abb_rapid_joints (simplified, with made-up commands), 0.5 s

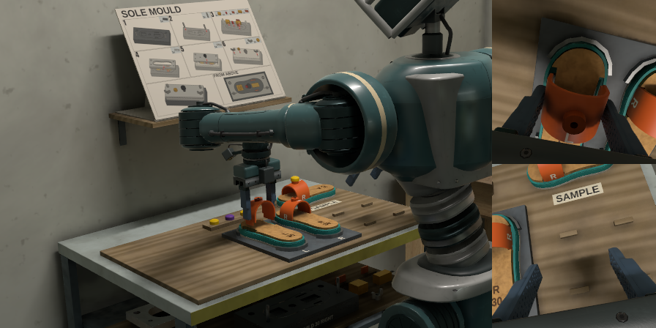R joints 70 64 -88 140 -143 79 82, 401 -210 127, 57 0 -82, 0 -100 -1, 80. L joints 85 20 -98 84 -93 79 65, 489 60 83, -1 0 -100, 0 -100 0, 64. Torso joints 453. Base. Camera -908 1208 661, 76 -60 -25, -63 -77 -4
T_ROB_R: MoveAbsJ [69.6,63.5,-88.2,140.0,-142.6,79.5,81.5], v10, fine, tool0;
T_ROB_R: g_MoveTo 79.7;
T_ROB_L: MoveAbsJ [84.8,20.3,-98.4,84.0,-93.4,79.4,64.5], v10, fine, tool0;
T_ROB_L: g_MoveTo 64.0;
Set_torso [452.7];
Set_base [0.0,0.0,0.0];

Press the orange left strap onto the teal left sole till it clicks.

T_ROB_L: MoveAbsJ [84.1,20.2,-98.7,83.8,-93.9,78.8,64.4], v20, fine, tool0;
T_ROB_L: g_MoveTo 55.3;
